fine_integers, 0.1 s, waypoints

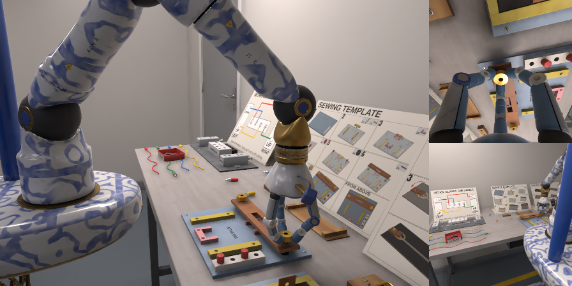R 483 -216 49, -1 0 -100, -75 66 1, 21, tips 0 -18 145, 17 10 145, -16 9 146. Base. Camera 177 -697 360, 31 93 -22, 95 -32 0
48350,-21602,4934,12868,-28575,-59,2149,0,-1794,14528,1682,974,14533,-1642,929,14568,0,0,0

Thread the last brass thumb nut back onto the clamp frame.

48233,-21547,4911,5851,-30791,126,716,0,-809,14079,181,274,13733,-130,84,13773,1,-4,-1
